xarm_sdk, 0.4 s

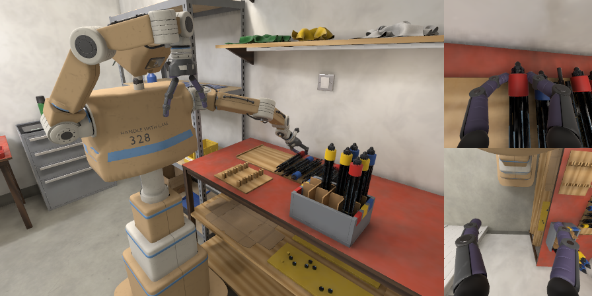R 282 33 1269, 0 0 -100, 0 100 0, 126, tips 0 -74 146, 0 74 147. L 255 830 845, 19 65 -74, 97 0 25, 27, tips 0 22 145, 0 -22 146. Base. Camera 933 -395 1447, -69 61 -39, 67 74 -4
right.set_servo_cartesian([282.4, 33.5, 1268.8, -179.9, -0.1, 180.0])
right.set_gripper_position(850)
right.move_thumb(0.0, -74.4, 146.1)
right.move_index(0.0, 73.6, 146.7)
left.set_servo_cartesian([255.1, 830.1, 845.3, 161.0, -39.0, 102.0])
left.set_gripper_position(182)
left.move_thumb(0.0, 22.0, 145.4)
left.move_index(0.0, -21.6, 146.0)
base.move(0.0, 0.0, 0.0)

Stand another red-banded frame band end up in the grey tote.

left.set_servo_cartesian([256.1, 830.1, 866.5, 173.0, -40.2, 94.4])
left.set_gripper_position(77)
left.move_thumb(0.0, 4.5, 138.5)
left.move_index(0.0, 3.4, 135.4)
